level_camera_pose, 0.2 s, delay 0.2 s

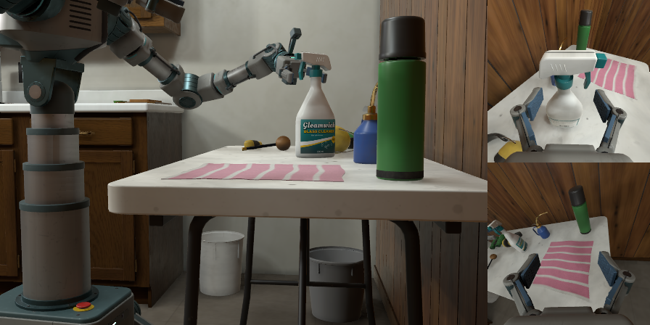R -99 -172 886, 90 37 22, 11 30 -95, 96. L 168 -106 1418, 32 35 -88, -94 1 -34, 86. Base. Camera 842, 0 8 100, 100 0 0
R475457471590537522511530405096 L542474605532535412406501466086 B500500500

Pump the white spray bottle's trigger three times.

L545477595533535412406501465082
